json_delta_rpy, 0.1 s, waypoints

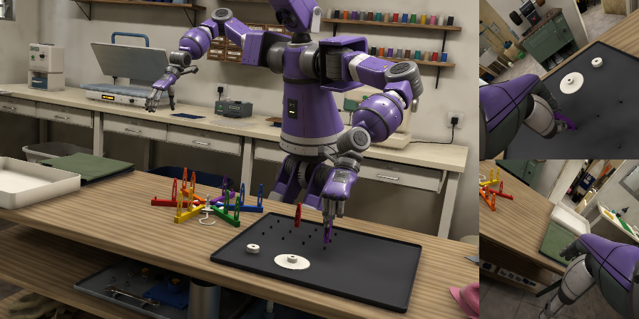R 371 -389 222, 0 0 -100, 95 30 0, 96, tips 15 -12 123, 21 106 124, 4 106 125, -13 107 122. L 444 567 77, 0 0 -100, -89 -46 0, 0, tips 14 -34 124, 16 -55 125, 6 -43 67, -10 -41 58. Base. Camera 1404 1348 489, -63 -75 -22, -78 62 9

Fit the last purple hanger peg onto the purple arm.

{"right": {"position": {"x": -0.3, "y": 0.8, "z": 0.2}, "rotation": {"roll": -0.1, "pitch": 0.0, "yaw": 0.0}}, "left": {"position": {"x": 0.0, "y": 0.0, "z": 3.0}, "rotation": {"roll": 0.4, "pitch": -0.1, "yaw": 0.0}, "thumb": {"thumb_x": 4.6, "thumb_y": -31.0, "thumb_z": -14.6}, "index": {"index_x": 5.8, "index_y": 31.3, "index_z": -17.1}, "middle": {"middle_x": 0.0, "middle_y": 0.0, "middle_z": -2.3}, "ring": {"ring_x": 0.0, "ring_y": -0.2, "ring_z": -0.3}}, "base": {"forward": 0.4, "left": -0.1, "turn_left": 0.0}}
